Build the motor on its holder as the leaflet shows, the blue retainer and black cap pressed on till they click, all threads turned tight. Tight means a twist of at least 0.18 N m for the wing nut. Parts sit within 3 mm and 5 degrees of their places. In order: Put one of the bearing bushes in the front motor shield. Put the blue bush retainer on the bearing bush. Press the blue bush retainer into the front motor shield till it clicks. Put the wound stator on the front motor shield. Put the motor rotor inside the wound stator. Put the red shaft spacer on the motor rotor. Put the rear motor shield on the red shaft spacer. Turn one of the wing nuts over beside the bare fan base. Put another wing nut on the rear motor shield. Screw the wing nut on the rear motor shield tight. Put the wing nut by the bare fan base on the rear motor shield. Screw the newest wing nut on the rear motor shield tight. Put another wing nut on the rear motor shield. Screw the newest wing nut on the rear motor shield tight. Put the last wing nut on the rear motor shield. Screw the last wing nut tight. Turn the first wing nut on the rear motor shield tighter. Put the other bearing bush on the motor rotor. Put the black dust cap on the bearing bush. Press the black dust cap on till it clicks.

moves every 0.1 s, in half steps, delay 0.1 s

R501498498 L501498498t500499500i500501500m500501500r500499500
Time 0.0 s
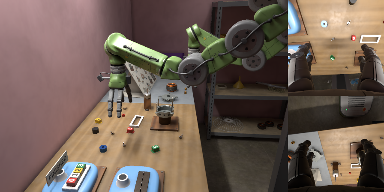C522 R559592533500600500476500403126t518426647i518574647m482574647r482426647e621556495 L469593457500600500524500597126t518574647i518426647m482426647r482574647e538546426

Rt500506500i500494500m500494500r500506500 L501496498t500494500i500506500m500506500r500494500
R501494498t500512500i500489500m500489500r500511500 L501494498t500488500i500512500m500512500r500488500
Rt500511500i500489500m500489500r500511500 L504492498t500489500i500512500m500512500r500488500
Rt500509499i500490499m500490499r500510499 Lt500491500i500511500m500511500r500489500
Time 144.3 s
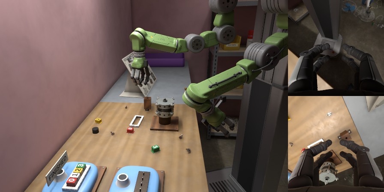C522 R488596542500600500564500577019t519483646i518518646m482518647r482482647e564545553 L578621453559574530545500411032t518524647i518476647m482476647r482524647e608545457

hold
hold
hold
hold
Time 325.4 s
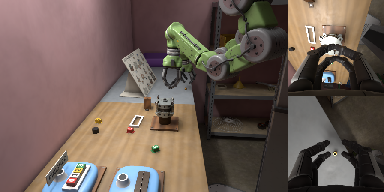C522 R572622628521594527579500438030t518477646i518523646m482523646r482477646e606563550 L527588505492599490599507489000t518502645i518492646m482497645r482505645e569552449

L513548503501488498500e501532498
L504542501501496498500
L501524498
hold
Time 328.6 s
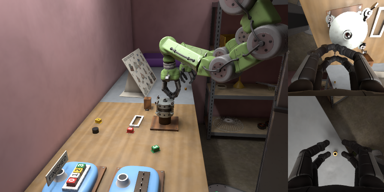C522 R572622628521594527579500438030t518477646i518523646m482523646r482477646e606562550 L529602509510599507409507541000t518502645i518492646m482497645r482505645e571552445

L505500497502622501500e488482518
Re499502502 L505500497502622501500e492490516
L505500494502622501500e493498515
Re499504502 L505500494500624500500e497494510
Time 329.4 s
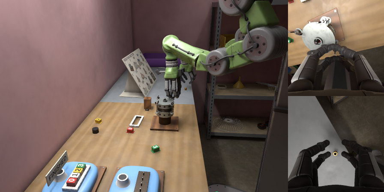C522 R572622628521594527579500438030t518477646i518523646m482523646r482477646e606563550 L531602507505599489558507581000t518502645i518492645m482497645r482505645e569547449

L499500492500624500500e511504486
L498500493500616500500t500470478i500548458m500544460r500457462
Re500494500 L499500494500574500500t500489494i500520490m500519490r500482491e506500492
L501500496500528500500t500501500i500500501m500500501r500500501
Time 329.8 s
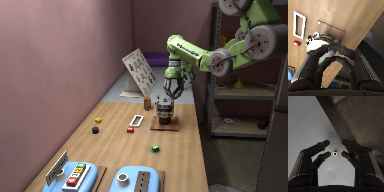C522 R572622628521594527579500438030t518477646i518523646m482523646r482477646e606563550 L530602506496599489598506520000t518503645i518492645m482497645r482505645e571547447

L501500498i500499500m500499500r500501500
L501500498500500500500t500501499i500499499m500499499r500501499
Lt500501499i500499499m500499498r500501498
Lt500506500i500495500m500494500r500504500
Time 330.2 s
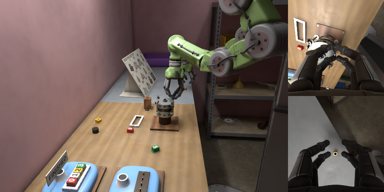C522 R572622628521594527579500438030t518477646i518523646m482523646r482477646e605562550 L530602506494599489600506507001t518506645i518489646m482494646r482508646e571547446

Lt500515501i500488500m500487501r500511501
Li500488500m500487501r500511501
Li500494500r500509501
Lt500503501m500495500
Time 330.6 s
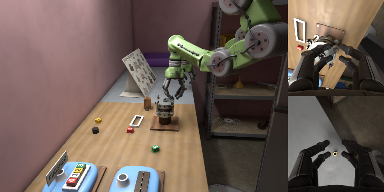C522 R572622628521594527579500438030t518477646i518523646m482523646r482477646e606562550 L530602506494599489600506507025t518519646i518479646m482482646r482518646e571547446

hold
hold
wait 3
L500496497501452498500
L500494497501402498500
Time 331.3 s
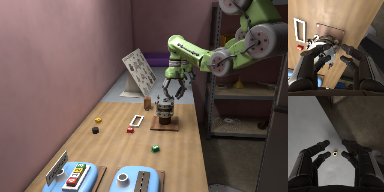C522 R572622628521594527579500438030t518477646i518523646m482523646r482477646e606562550 L530602506494599489600506507027t518521647i518479646m482479646r482520647e571547446

L500494500501378498500
L502496501501378498500
L502498501501378498500
L503500503501378498500
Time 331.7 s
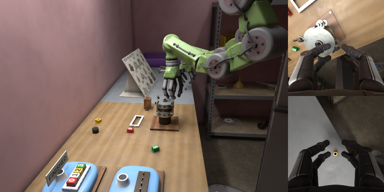C522 R572622628521594527579500438030t518477646i518523646m482523646r482477646e606562550 L530602507506599490557505582027t518521647i518479646m482479646r482520647e569550449

L503500503500378500500
L502498501500378500500e501524493
L499498502502376501500
L499500502502376501500
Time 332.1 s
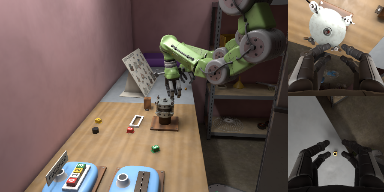C522 R572622628521594527579500438030t518477646i518523646m482523646r482477646e606563550 L531602508511599499473504596027t518521647i518479646m482479646r482520647e568555448

L497500500502376501500
L497500500500378500500
L497498500502378501500
L497500500502376501500
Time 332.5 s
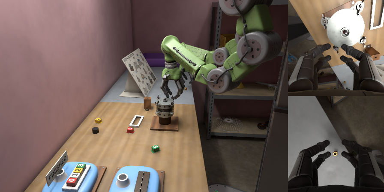C522 R572622628521594527579500438030t518477646i518523646m482523646r482477646e606563550 L530602509507599508408503540027t518521647i518479646m482479646r482520647e570563446

L497500497500376500500
L495498496499376502500
L497498495499378502500
L498500496499378502500
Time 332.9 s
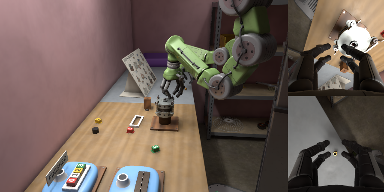C522 R572622628521594527579500438030t518477646i518523646m482523646r482477646e606563550 L528601509496599510411501454027t518521647i518479646m482479646r482520647e571568444

L498500496500376500500
L498500496500376500500
L501500493500378500500
L501500493498378499500
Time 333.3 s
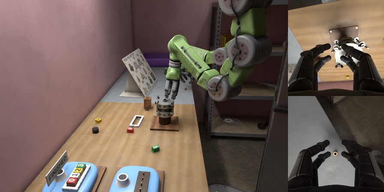C522 R572622628521594527579500438030t518477646i518523646m482523646r482477646e606563550 L528602508490599504469501405027t518521647i518479646m482479646r482520647e571571446

L501498493498378499500
L502498494498378499500
L504498493497378500500
L505500494500376500500t501497500i500502501m500503500r500497500
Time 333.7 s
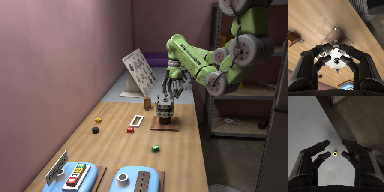C522 R572622628521594527579500438030t518477646i518523646m482523646r482477646e606563550 L528602507492599493563499422027t518521647i518479646m482479646r482520647e570567448

L505500491502376501500t501495500i500504501m500505500r500495500
L505500491500386500500t500495500i500504500
L505498494500428500500t500495500i500506500m500505500r500495500
L503498497500472500500t500495500i500506500m500505500r500495500
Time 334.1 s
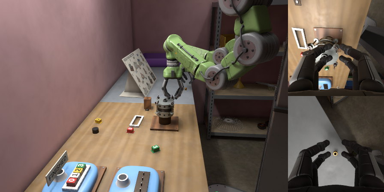C522 R572622628521594527579500438030t518477646i518523646m482523646r482477646e606563550 L529602506499599489599499487019t519517647i518481647m482483647r482517647e569561449

Lt500495500i500505500m500505500r500495500
Lt500495500i500506500m500505500r500495500
Lt500495500i500506500m500505500r500495500
Lt500495500i500506500m500505500r500495500
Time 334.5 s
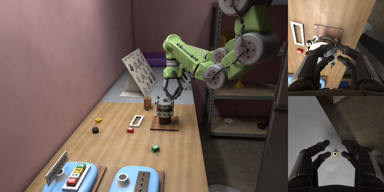C522 R572622628521594527579500438030t518477646i518523646m482523646r482477646e606563550 L529602505501599489600499499007t519511647i518487647m482488647r482511647e569561450

L500500497502508501500t500495500i500506500m500505500r500495500
L497500497502548501500t500498500i500502499m500503500r500498500
L496500499500594500500t500482490i500527485m500524486r500476486
Re499502502 L497500500500618500500t500467475i500546461m500543463r500456463e510488488
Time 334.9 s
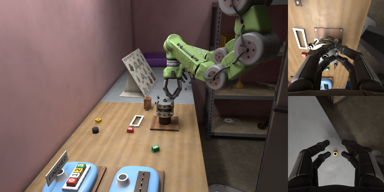C522 R572622628521594527579500438030t518477646i518523646m482523646r482477646e606563550 L528602506498599490597500477000t519506647i518490648m482493647r482507647e569561449

L496500502500622500500t500459462i500555439m500551442r500449442
L497498503500622500500t499461464i500554440m500550445r500450444
L499496504500624500500t499461465i500554441r500450445
L499496507500624500500t499462467m500549447
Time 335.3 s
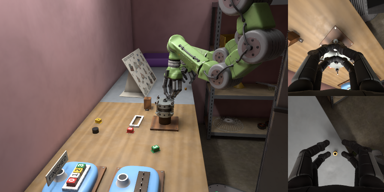C522 R572622628521594527579500438030t518477646i518523646m482523646r482477646e606563550 L527602506492599494554499416000t519503645i518492646m482496644r482504645e571559446

L501496506500622500500
L503496505500622500500
Re499502502 L505496507501622498500e506482487
L506496505501622498500
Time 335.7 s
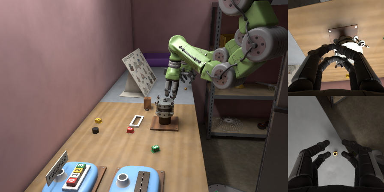C522 R572622628521594527579500438030t518477646i518523646m482523646r482477646e606563550 L527602508490599504458499409000t519503645i518492646m482496644r482504645e573558443

L507496504500622500500
L509496502500622500500
L510496500500624500500
L510496498500624500500
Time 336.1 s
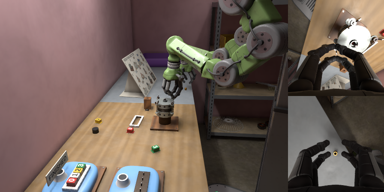C522 R572622628521594527579500438030t518477646i518523646m482523646r482477646e606564550 L528602509497599510403500475000t519503645i518492646m482496644r482504645e574554441

L510496498500624500500
L509496495500622500500
L509496492500622500500
L506496492499622502500e489490514
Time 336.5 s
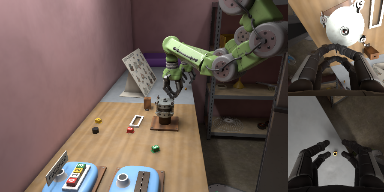C522 R572622628521594527579500438030t518477646i518523646m482523646r482477646e606564550 L530602509506599509419500559000t519503645i518492646m482496644r482504645e573550442

L505496491500624503500e489498517
L505496491502624501500e490494515
Re499496502 L503496490500622500500e490490515
Re499500502 L500496490500622500500e491492514
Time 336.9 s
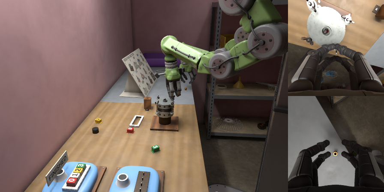C522 R572622628521594527579500438030t518477646i518523646m482523646r482477646e606564550 L531602508510599502484500599000t519503645i518492646m482496644r482504645e571549445

L499496489500624500500e494496511
Re499502502 L498496490502624501500e496494507
L496496492502624501500e499496504
Re499502502 L495496493502624501500e500490503
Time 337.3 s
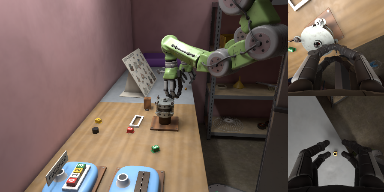C522 R572622629521594527579500438030t518477646i518523646m482523646r482477646e606564550 L531602506509599493566500575000t519503645i518492646m482496644r482504645e569547447

L494496495500616500500t499469477i501548459m500543463r500457462e502494501
L495496496500574500500t500488494i500520490m500518491r500482491e502500501
L500496497t500501500i500500501m500500501r500500501
Li500499500m500499500r500501500
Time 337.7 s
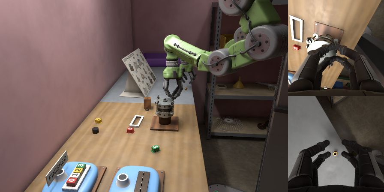C522 R572622628521594527579500438030t518477646i518523646m482523646r482477646e606565550 L529602505501599489600500509000t519504646i518492647m482495645r482505645e570547447

L501498498500500500500t500501499i500499499m500499499r500501499
Lt500501499i500499499m500499499r500501499
Lt500506499i500496499m500495499r500504499
Lt499514501i500489500m500488501r500511501
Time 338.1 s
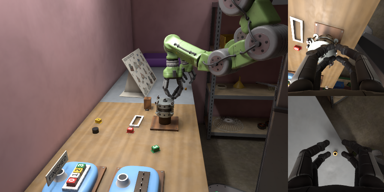C522 R572622628521594527579500438030t518477646i518523646m482523646r482477646e606565550 L529602506501599489600500508002t519507645i518489647m482493645r482508645e570547447

Lm500488501r500512501
Li500493500
Lm500495501
hold
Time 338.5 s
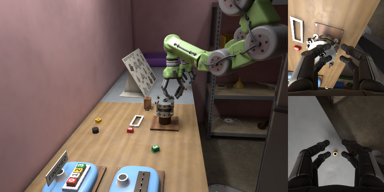C522 R572622628521594527579500438030t518477646i518523646m482523646r482477646e606565550 L529602506501599489600500508025t518520646i518479647m482481646r482519646e570547447

Lr500501500
Lr500501500
hold
Lt500501500
hold
L503498497502492501500
L503498500502452501500
L504500501502408501500
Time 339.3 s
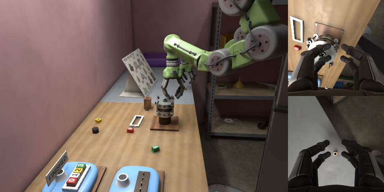C522 R572622628521594527579500438030t518477646i518523646m482523646r482477646e606565550 L529602506501599489600500509027t518521646i518479647m482479647r482521646e570547447

L503500503502382501500
L504500501500378500500
L503498503501378498500
L503498503500378500500
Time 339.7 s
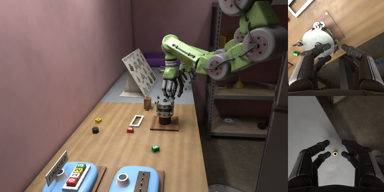C522 R572622628521594527579500438030t518477646i518523646m482523646r482477646e606565550 L530602506506600493573500568027t518521646i518479647m482479647r482521646e569551448

L503500503500376500500
L502500501500376500500
L500500503500378500500
L500500503500378500500
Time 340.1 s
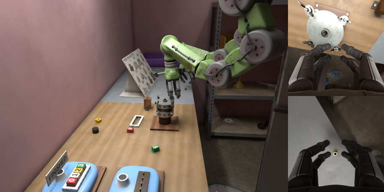C522 R572622628521594527579500438030t518477646i518523646m482523646r482477646e606565550 L530602508510600502483500599027t518521646i518479647m482479647r482521646e569558447

L499498502500376500500
L497498500500376500500
L496500499500378500500
L496500499500378500500
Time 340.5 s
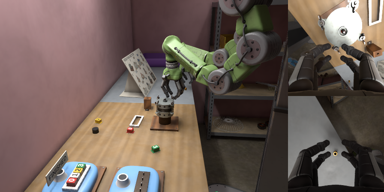C522 R572622628521594527579500438030t518477646i518523646m482523646r482477646e606565550 L530602509505600509413500549027t518521646i518479647m482479647r482521646e571565445

L496498499500378500500
L497498497500376500500
L498500496500376500500
L498500496500378500500
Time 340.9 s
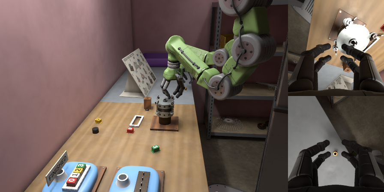C522 R572622628521594527579500438030t518477646i518523646m482523646r482477646e606565550 L528602509496600509407500464027t518521646i518479647m482479647r482521646e571569444

Re499502502 L497500495500378500500e498494506
Re499504502 L498500493501378498500e498482506
L499500492501376498500
L501500493500376500500
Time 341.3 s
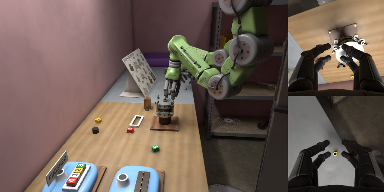C522 R572622628521594527579500438030t518477646i518523646m482523646r482477646e606565550 L528602508491600504458500409027t518521646i518479647m482479647r482521646e571569445

L502498494500378500500
L502498494500378500500
L502498494500378500500
L505498494500376500500t500498500i500503500m500503500r500498500
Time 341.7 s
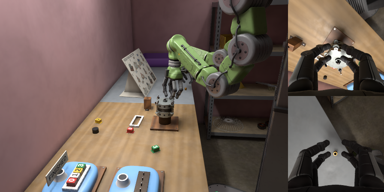C522 R572622628521594527579500438030t518477646i518523646m482523646r482477646e606565550 L528602507492600495554500416027t518521646i518479647m482479647r482521646e570567448

L506500492500378500500t500496500i500505500m500505500r500496500
L505500491500386500500m500505500r500496500
L504500493502426501500t500496500i500505500m500505500r500496500
L501498496502470501500t500496500i500505500m500505500r500496500
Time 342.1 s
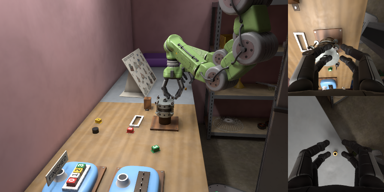C522 R572622628521594527579500438030t518477646i518523646m482523646r482477646e606565550 L529602506498599490597499477021t518519646i518482647m482482647r482519646e569562449

Lt500496500i500505500m500505500r500496500
Lt500496500i500505500m500505500r500496500
Lt500496500i500505500m500505500r500495500
Lt500496500i500505500m500505500r500495500
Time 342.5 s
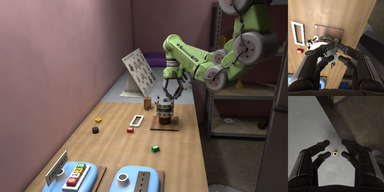C522 R572622628521594527579500438030t518477646i518523646m482523646r482477646e606565550 L529602505500600490600500500010t518513646i518488647m482489647r482514646e569562449

Lt500496500i500501500m500506500r500495500
Lt500496500r500495500
L503500497t500496500r500495500
Lt500496501
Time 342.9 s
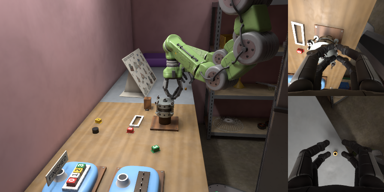C522 R572622628521594527579500438030t518477646i518523646m482523646r482477646e606565550 L529602505500600490600500499003t518508646i518489647m482494647r482508647e569562449

Lt500492496i500515493m500515492r500486493
Lt500476484i500539474m500538472r500464474
L497500497500526500500t500476483i500540473m500539471r500463472
L496498499500574500500t500476484i500539473m500540470r500462472
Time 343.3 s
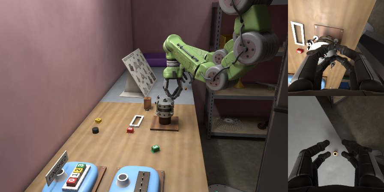C522 R572622628521594527579500438030t518477646i518523646m482523646r482477646e606565550 L529602505500600490600500499000t519504645i518491646m482495646r482506646e569562449

L496498499500610500500t500475484i500539473m500540470r500462472
Re499502502 L494498501500622500500t500474483i500540472m500541469r500461471e509488486
L496498502500622500500t500474482i500540470m500541467r500460469
L497498503502622501500t499473481i500541469m500542466r500460468
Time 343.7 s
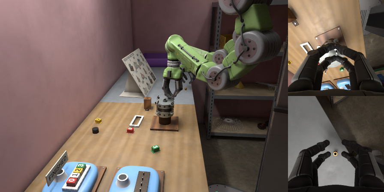C522 R572622628521594527579500438030t518477646i518523646m482523646r482477646e606565550 L528602506495600491584499446000t519504645i518492646m482496646r482505646e570560447

L499498504502622501500i500542468m500543465r500459467
L502498504500622500500t499472480i500543467m500543464r500458466
L502498504500624500500t500471480i500544466m500544463r500457465
Re499502502 L503498505500624500500t500471479i500544464m500545461r500457464e507482488
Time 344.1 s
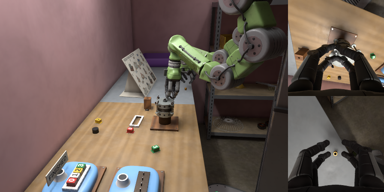C522 R572622628521594527579500438030t518477646i518523646m482523646r482477646e606566550 L527602507490599500501500400000t518504645i518492646m482496646r482505646e572559444

L505498504500622500500t500470478i500545463m500545460r500456462
L506498502500622500500i500546462m500546459r500455461
L507498501500622500500t500469477i500546461m500547458r500455460
L508498499500624500500t500468476i500547459m500547456r500454459
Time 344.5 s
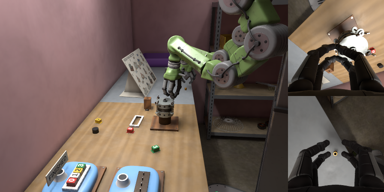C522 R572622628521594527579500438030t518477646i518523646m482523646r482477646e606566550 L528602509493599508423500436000t518504645i518492646m482496646r482505646e574556441

L508498496500624500500t500468475i500547458m500548455r500453457
L509498495500624500500t500467474i500548457m500548454r500453456
L508498494500622500500i500549456m500549453r500452455
L508498491500622500500t500466473i500549455m500549451r500452454
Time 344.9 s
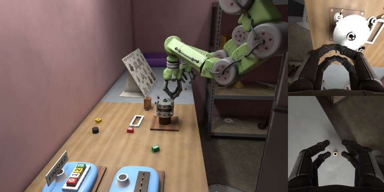C522 R572622629521594527579500438030t518477646i518523646m482523646r482477646e606566550 L529602510502599510402500519000t518504645i518493646m482497646r482505646e573553442

L508498491500622500500i500550453m500550450r500451453
L506498489499622502500t500465472m500550449r500451452e489486514
Re499502502 L505498488499624502500t500464471i500550451m500550448r500450450e490492515
L502498488500624500500t500464470i500551450m500551446r500450449e491494514
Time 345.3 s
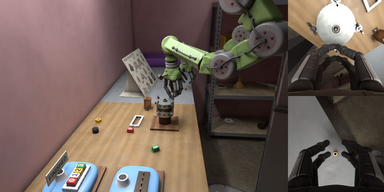C522 R572622629521594527579500438030t518477646i518523646m482523646r482477646e606566550 L531602509508599506443500582000t518504645i518493646m482497646r482505646e571549444

Re499500502 L499498489500624500500t500463469i500551449m500551445r500450448e491494514
L497498487500622500500t500463468i500551447m500551443r500449446e494496511
Re499502502 L496498489500622500500i500552446m500552442r500449445e495496509
L495498491500622500500t500462467i500552445m500552441r500449444e498496506
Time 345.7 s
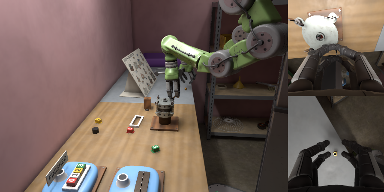C522 R572622628521594527579500438030t518477646i518523646m482523646r482477646e606566550 L531602507509600496538500592000t519504645i518493646m482497646r482505645e570548446

Re499502502 L494498492500624500500e500492503
L492498494500624500500i500553443m500552440r500448443e503494500
L494498495500596500500t499478486i500534477m500535475r500466477e503496497
L497496497500550500500t499500500i500501500m500501500r500499500
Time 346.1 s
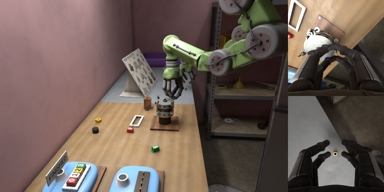C522 R572622628521594527579500438030t518477646i518523646m482523646r482477646e606567550 L530602505503599490596500529000t519504645i518493646m482497646r482505645e570546447

Lt500501500i500499500m500499500r500501500
Lt500501500i500499500m500499500
Lt500501499i500499499m500499499r500501499
Lt500501499i500499499m500499499r500501499
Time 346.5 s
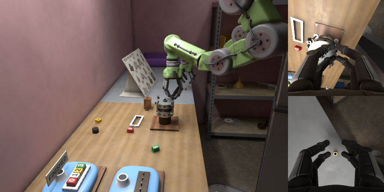C522 R572622628521594527579500438030t518477646i518523646m482523646r482477646e606566550 L529602505501599490600500507002t519507645i518490646m482494647r482508646e570546447

Lt500509500i500492500m500490500r500508500
Lt500516501i500488500m500486500r500512501
Lt500512501i500491501
Lt500505501
Lr500503500
